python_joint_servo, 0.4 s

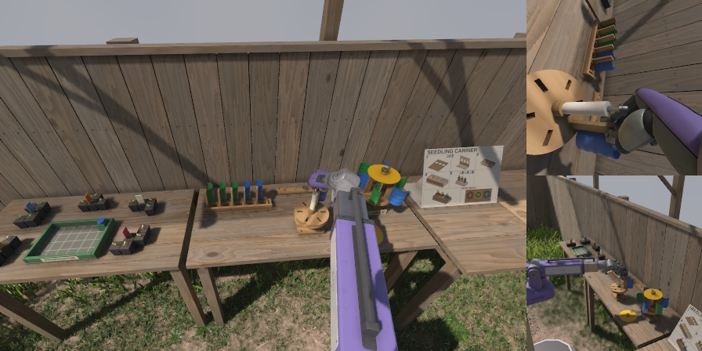R joints 22 90 86 33 -50 -95, 729 -193 207, 44 -38 -82, 66 75 1, 3, tips 15 38 122, 24 56 121, 7 56 123, -8 28 64, -17 31 56. Torso joints 704. Base. Camera 41 157 875, 77 -12 -63, -15 -99 0
arm.servo_j([0.378, 1.563, 0.086, 0.573, -0.871, -1.654])
arm.gripper.move(0.003)
arm.move_thumb(0.015, 0.038, 0.122)
arm.move_index(0.024, 0.056, 0.121)
arm.move_middle(0.007, 0.056, 0.123)
arm.move_ring(-0.008, 0.028, 0.064)
arm.move_little(-0.017, 0.031, 0.056)
torso.move(0.704)
base.move(0.000, 0.000, 0.000)

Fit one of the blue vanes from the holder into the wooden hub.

arm.servo_j([0.377, 1.560, 0.086, 0.574, -0.868, -1.656])
arm.gripper.move(0.000)
arm.move_thumb(0.017, 0.052, 0.116)
arm.move_index(0.023, 0.051, 0.120)
arm.move_middle(0.006, 0.049, 0.119)
arm.move_ring(-0.008, 0.028, 0.063)
arm.move_little(-0.016, 0.031, 0.057)
